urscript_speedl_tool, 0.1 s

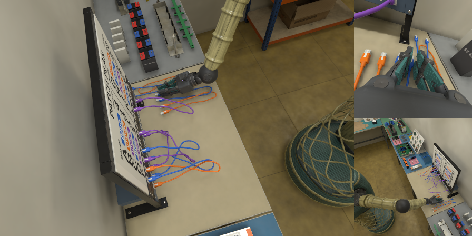R -175 905 622, -94 34 -8, -9 0 100, 13. Base. Camera 1757, -10 88 46, 99 12 0

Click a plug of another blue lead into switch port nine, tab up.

speedl(in_tool([0.062, -0.009, -0.077, 0.13, -0.02, -0.04]), a=5)
rq_move(255)
set_base([0.000, 0.000, 0.00])
